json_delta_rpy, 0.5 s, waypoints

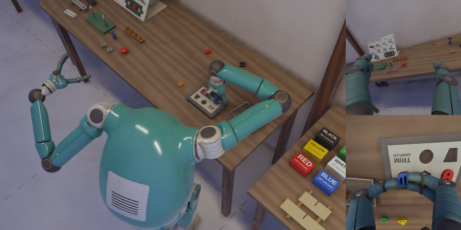R 422 -142 37, -1 0 -100, 40 92 -1, 17, tips 0 -19 130, 12 15 131, -12 15 131. L 262 499 221, 96 -27 -7, -27 -89 -36, 126, tips 0 75 145, 12 -74 147, -12 -74 147. Base. Camera -547 -493 1445, 48 30 -82, 41 -91 -10

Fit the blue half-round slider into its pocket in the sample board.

{"right": {"position": {"x": 1.0, "y": -0.6, "z": -7.3}, "rotation": {"roll": 0.0, "pitch": -0.2, "yaw": 0.5}, "grip": 0.02, "thumb": {"thumb_x": 0.0, "thumb_y": 4.0, "thumb_z": -1.0}, "index": {"index_x": 0.0, "index_y": -3.8, "index_z": -1.7}, "middle": {"middle_x": 0.0, "middle_y": -4.0, "middle_z": -3.0}}, "base": {"forward": -0.1, "left": -0.1, "turn_left": 0.0}}
